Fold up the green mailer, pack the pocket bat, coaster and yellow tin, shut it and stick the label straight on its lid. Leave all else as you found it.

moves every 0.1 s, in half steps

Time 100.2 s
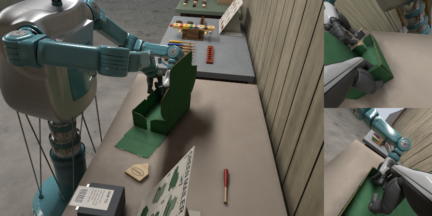C532 R496664547500600500549500587017t517524606i517570608m506543574e466592460 L511688575501600504526496596004t516455621i521438625m505434622e459639629

Lt500478489i498532483m500508496
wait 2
R501500498 L500508500
R501500496 L498508499 B500502500
R499500492 L497508495 B500504500
R498500490 L495508491 B501506500
R496500486 L495508488 B501507500
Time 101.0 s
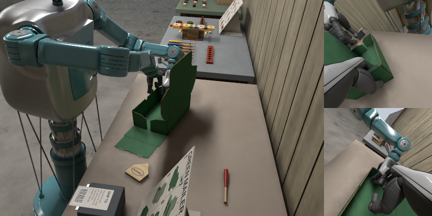C532 R496664547500600500549500587017t517524606i517570608m506543574e466591460 L511688575501600504526495596004t516455621i521438625m505434622e459639630

R494502482 L493508484 B501509500
R492502478 L493508481 B502511500
R491500477 L491508477 B502512500
R492500475 L491508474 B502513500
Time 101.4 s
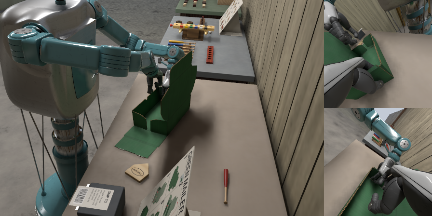C532 R496664547500600500549500587017t517524606i517570608m506543574e467591460 L511688575501600504526496596004t516455621i521438625m505434622e461640633

R490500471 L489508473 B502514500
R490500471 L489508473 B502515500
R490502471 L489508470 B502516500
R489502470e491492474 L489508470 B502516501
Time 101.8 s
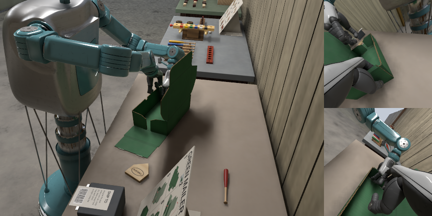C532 R496664547500600500549500587017t517524606i517570608m506543574e467591460 L511688575501600504526495596004t516455621i521438625m505434622e463642636

R490500468 L488508471 B502516501
R489500470 L489508473 B502515500
R490500471 L489508473 B502515500
R492500472 L489508473 B502514500
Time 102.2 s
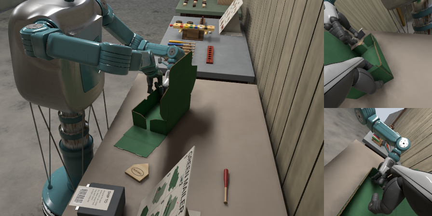C532 R496664547500600500549500587017t517524606i517570608m506543574e467590461 L511688575501600504526496596004t516455621i521438625m505434622e466643640

R492500475 L489508475 B502513500
R491500477 L490508478 B502512500
R492500478 L491508479 B501511500
R494502482 L493508484 B501509500
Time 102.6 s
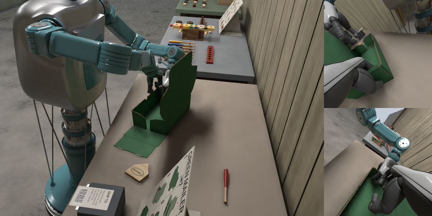C532 R496664547500600500549500587017t517524606i517570608m506543574e467589461 L511688575501600504526496596004t516455621i521438625m505434622e468644643

R496500486 L495508488i498533482m500509496 B501507500
R497500487 L495508491 B501506500
L497508495
R500502497 B500502500
